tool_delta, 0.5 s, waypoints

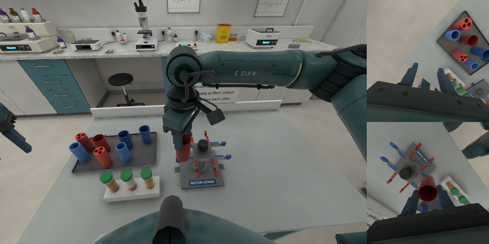R -1 305 262, 0 100 1, -45 1 -89, 45. L -431 288 204, 0 100 -1, 81 0 59, 50. Base. Camera 522, 0 67 74, 100 0 0

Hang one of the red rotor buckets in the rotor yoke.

R581503500499501439493 L500500500500500500500 B501500500
